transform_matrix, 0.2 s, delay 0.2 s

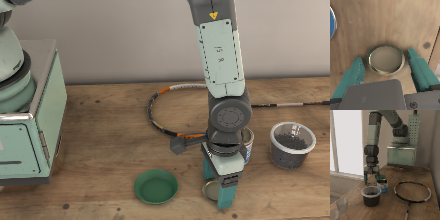R 430 -119 15, 0 0 -100, 23 -97 0, 71. Camera 289 -619 642, 5 77 -64, 100 -6 0
matrix: 0.974 0.225 -0.004 0.430 0.225 -0.974 -0.003 -0.119 -0.005 0.002 -1.000 0.015; gripper: 0.071

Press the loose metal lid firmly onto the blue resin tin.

gripper: 0.055
